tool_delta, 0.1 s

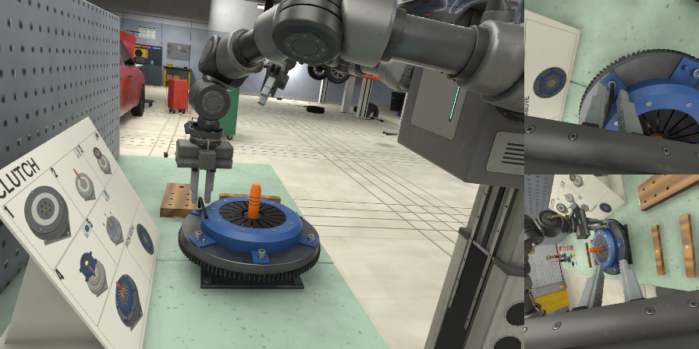R 15 87 1064, -25 58 -77, -15 76 63, 24. L -100 284 724, -2 100 4, 95 0 31, 17. Base. Camera 406, 3 29 96, 99 -12 0

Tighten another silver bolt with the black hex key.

R500500500 L500500500500500499483 B500500500
